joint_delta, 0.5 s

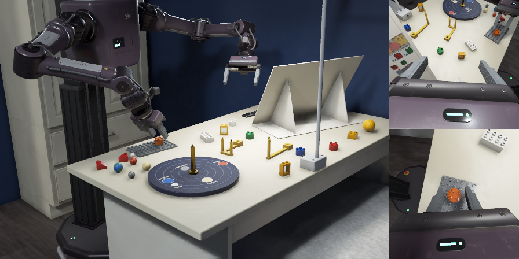R joints 56 70 -78 113 -51 11 -140, 401 -162 47, 2 61 -79, 100 -5 -1, 45. L joints 54 61 -51 91 -61 26 -137, 556 186 182, 21 -79 -57, -97 -26 0, 110. Torso joints 679. Base. Camera 1375 -1514 604, -49 81 -31, 86 51 -3

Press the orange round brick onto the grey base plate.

R490531513532531498542500 L500500500499500500500500 B500500500
